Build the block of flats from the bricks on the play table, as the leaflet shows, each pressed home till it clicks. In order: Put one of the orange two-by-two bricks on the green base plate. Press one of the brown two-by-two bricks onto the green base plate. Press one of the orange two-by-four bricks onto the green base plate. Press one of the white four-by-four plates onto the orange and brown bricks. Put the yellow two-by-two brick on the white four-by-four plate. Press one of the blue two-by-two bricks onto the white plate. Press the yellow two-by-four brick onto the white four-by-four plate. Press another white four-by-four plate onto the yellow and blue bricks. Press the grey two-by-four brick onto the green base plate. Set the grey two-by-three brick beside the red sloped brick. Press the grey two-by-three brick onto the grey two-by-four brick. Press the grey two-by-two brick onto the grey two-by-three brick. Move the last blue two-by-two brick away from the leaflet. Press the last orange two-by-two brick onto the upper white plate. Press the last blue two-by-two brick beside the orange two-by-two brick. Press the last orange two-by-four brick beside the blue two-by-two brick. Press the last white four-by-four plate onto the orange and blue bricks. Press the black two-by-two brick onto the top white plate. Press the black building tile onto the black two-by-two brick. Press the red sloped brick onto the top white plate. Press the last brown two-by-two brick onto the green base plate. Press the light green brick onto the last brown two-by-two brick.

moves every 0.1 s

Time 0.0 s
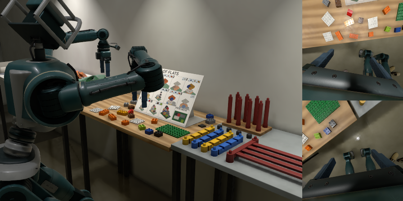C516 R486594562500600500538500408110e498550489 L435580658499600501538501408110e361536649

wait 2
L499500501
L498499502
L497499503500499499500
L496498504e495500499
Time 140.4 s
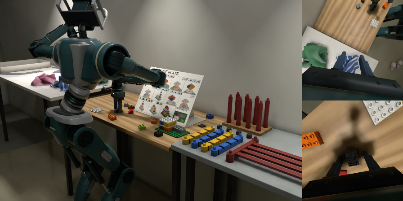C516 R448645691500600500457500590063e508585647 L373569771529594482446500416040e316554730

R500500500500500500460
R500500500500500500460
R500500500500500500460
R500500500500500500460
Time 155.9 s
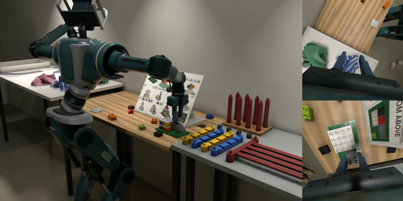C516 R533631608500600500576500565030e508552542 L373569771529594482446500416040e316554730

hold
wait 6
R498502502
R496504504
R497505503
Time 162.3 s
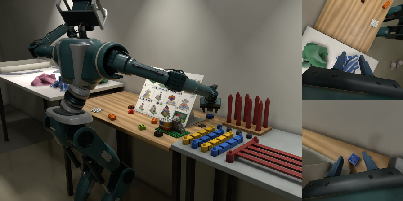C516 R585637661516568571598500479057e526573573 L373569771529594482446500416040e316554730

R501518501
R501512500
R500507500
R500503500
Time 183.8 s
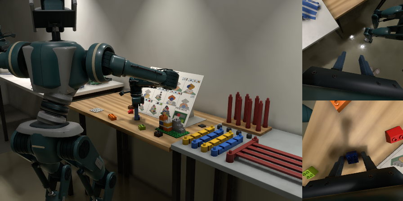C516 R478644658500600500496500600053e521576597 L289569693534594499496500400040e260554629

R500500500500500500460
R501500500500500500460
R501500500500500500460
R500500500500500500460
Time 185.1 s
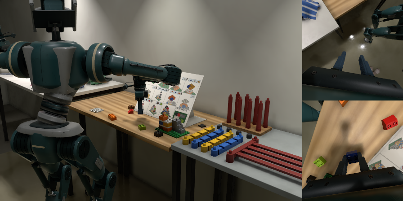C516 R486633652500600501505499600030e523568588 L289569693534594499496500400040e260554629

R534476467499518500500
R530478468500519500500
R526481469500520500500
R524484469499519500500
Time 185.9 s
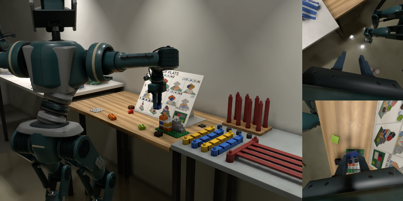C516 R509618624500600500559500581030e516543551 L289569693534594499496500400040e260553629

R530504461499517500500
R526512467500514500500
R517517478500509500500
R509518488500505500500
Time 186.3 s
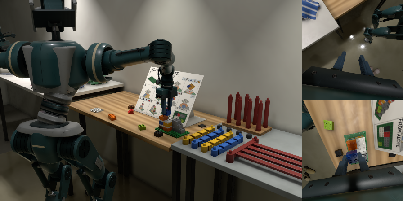C516 R519621610500600500574500567030e509536542 L289569693534594499496500400040e260553629

R504514496
R501510499
R500506500
R500503500
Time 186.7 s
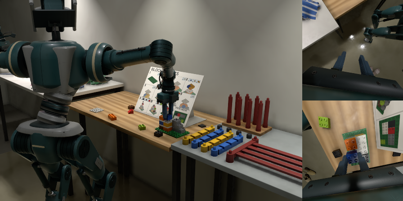C516 R520627608500600500576500565030e509536543 L289569693534594499496500400040e260553629

hold
hold
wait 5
R499502503
R499504506
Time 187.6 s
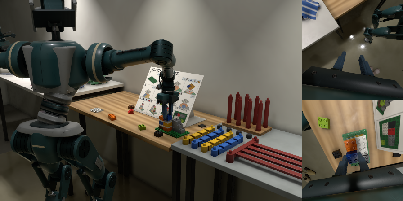C516 R520628609500600500576500566030e510537543 L289569693534594499496500400040e260553629

R500505505
R501504502
R500503500500501500500
hold
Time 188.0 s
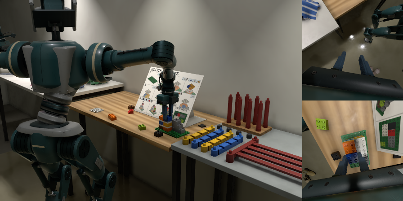C516 R521629610500600500576500565030e511538545 L289569693534594499496500400040e260553629

R500501500
hold
R500502501
R499503501
R499507500
R499511500
R500513500
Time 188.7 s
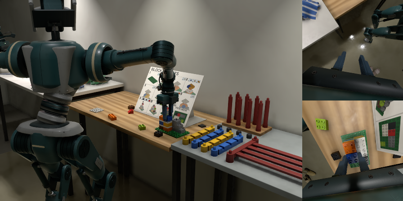C516 R521629610500600500576500565030e511538545 L288569693534594499496500400040e260553629

hold
R499509500
R499506500
R499505500
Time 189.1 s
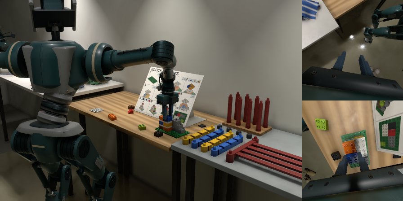C516 R520629610500600500576500565030e511538545 L288569693534594499496500400040e260553629

hold
R500502500
hold
R500502500500500500510
R500501500
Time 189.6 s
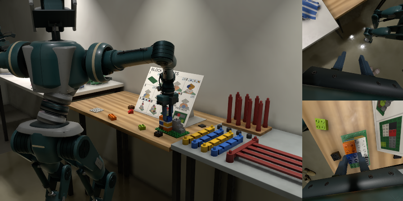C516 R520630610500600500576500565031e511538545 L288569693534594499496500400040e260553629

R500499500
R500491500
R500484500e495499494
R500489500e496501495
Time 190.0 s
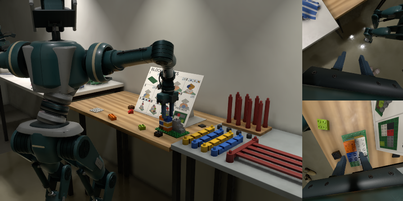C516 R520626610500600500576500565040e510537544 L289569693534594499496500400040e260553629

hold
hold
R500500501
R500500501500500500472
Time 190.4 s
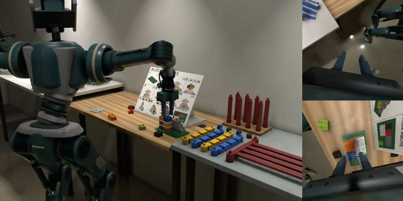C516 R520625611500600500576500565040e510538544 L289569693534594499496500400040e260554629

hold
hold
hold
hold
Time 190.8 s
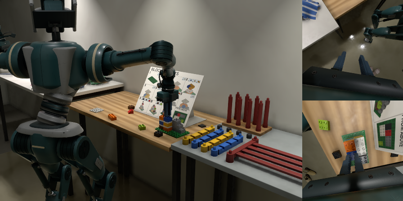C516 R520625611500600500576500565012e510538544 L289569693534594499496500400040e260554629

hold
R500502500
R500504500
R500505499
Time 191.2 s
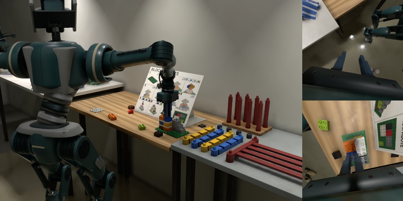C516 R520626611500600500576500565012e510538544 L289569693534594499496500400040e260554629

R500507499
R500509500
R500509500
R500510500
R500511500
R500512499
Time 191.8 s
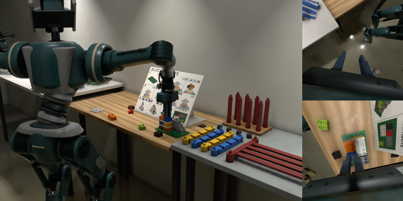C516 R520627611501600500576499565012e511538544 L288569693534594499496500400040e260554629

hold
hold
R500502500
R498493502500499501500
R488488510500496500500
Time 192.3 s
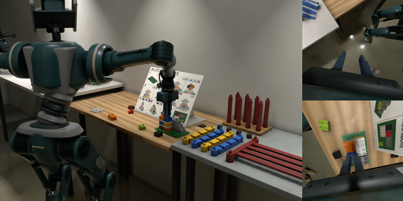C516 R520625611500600500575500566012e510538544 L289569693534594499496500400040e260554629

R476487519500493500540
R466490526500488500540
R462490530500485500540
R461491530500484500540
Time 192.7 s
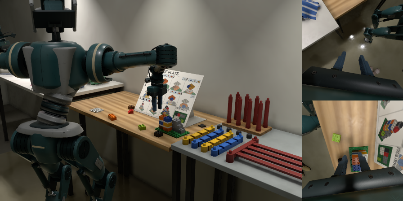C516 R505620623500600500562500579037e515542550 L289569693534594499496500400040e260554629

R462492530500482500540
R464494527500482500540
R467495525500482500535
R469497523500482501500
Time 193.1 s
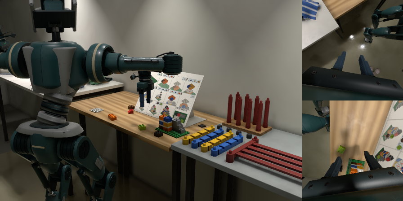C516 R490617634501600500539500592073e522552565 L289569693534594499496500400040e260554629

R470498522501482501500
R470499521501482500500
R470500521500482500500e502520544
R469502520500482500500
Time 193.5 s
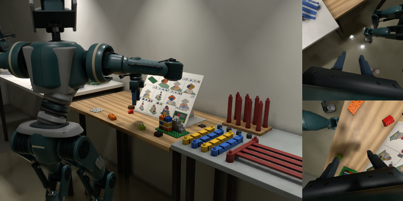C516 R477617643500600500513500599086e524562582 L289569693534594499496500400040e260554629

R468502520500482500500
R466503519500482500500
R465504520500482501500
R462507520500482501500
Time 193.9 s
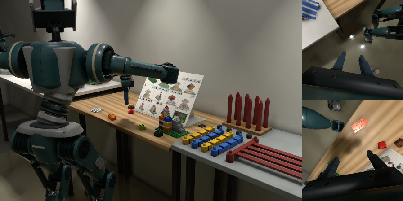C516 R463619652500600500486500599086e521570602 L289569693534594499496500400040e260554629

R458509519500482500500
R456512518501483500500
R457516516501484500500
R468521511500488500500
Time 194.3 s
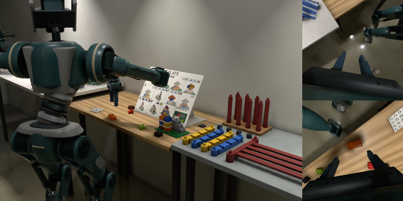C516 R444624659501600500462500592086e511579622 L289569693534594499496500400040e260554629

R480524506500491501500
R491520503500495501500
R497513501
R500506500
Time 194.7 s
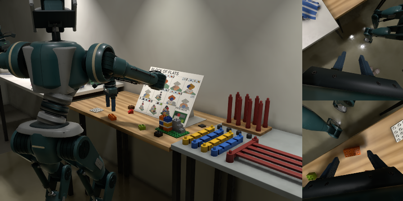C516 R441632661500600500456500590086e507584626 L289569693534594499496500400040e260554629

hold
hold
R500500500
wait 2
R502512500
R504524500
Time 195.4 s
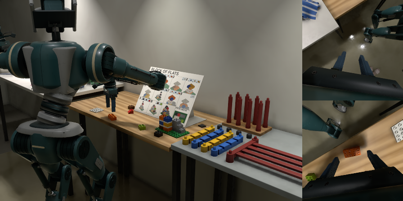C516 R441634661500600500456500590086e507584625 L289569693534594499496500400040e260554629

R503526499e501506494
R501519499
R500513500
R500508500
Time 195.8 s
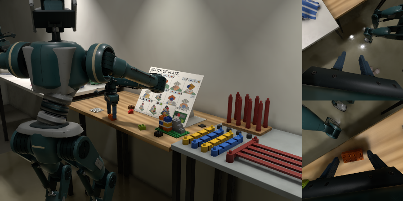C516 R442642660500600500456500590086e507587623 L289569693534594499496500400040e260554629

hold
hold
R500500500500500500460
R500500500500500500460
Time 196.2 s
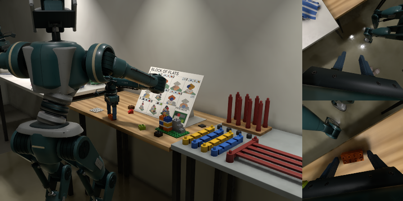C516 R442644660500600500456500590081e507587623 L289569693534594499496500400040e260554629

R500500500500500500460
R500500500500500500460
R500500500500500500460
R500500500500500500490
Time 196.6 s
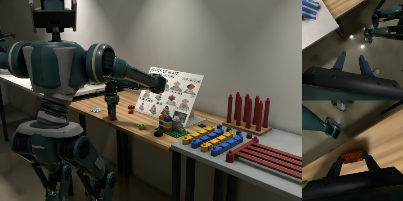C516 R442644660500600500456500590062e507587623 L289569693534594499496500400040e260554629

R500498500500500500490
R500490500500500500490
R501482499
R508481496
